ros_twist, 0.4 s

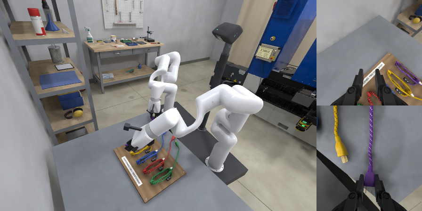R 291 -201 49, 9 14 -99, 79 -61 -1, 23. L 616 189 245, 56 -35 -75, -54 -84 0, 26. Camera 770 697 858, -41 -72 -56, -89 45 8

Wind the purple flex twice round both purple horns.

right_twist: {linear: {x: 0.007, y: -0.004, z: -0.037}, angular: {x: 0.01, y: -0.01, z: 0.02}}
right_gripper: {position: 0.042}
left_twist: {linear: {x: 0.000, y: 0.000, z: 0.000}, angular: {x: 0.00, y: 0.00, z: 0.00}}
left_gripper: {position: 0.026}
